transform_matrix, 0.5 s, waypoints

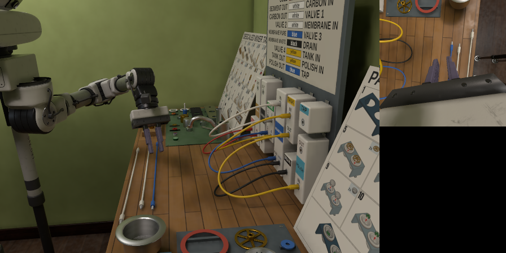R 600 -65 151, 14 -48 -86, -96 -29 0, 20. Base. Camera 659 -950 505, 5 95 -31, 100 -6 -4
matrix: 0.252 -0.957 0.141 0.600 -0.827 -0.289 -0.482 -0.065 0.502 0.004 -0.865 0.151; gripper: 0.020
base: 0.000 0.000 0.000

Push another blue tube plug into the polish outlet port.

matrix: 0.002 -1.000 -0.007 0.581 -0.868 0.002 -0.496 -0.125 0.496 0.007 -0.868 0.068
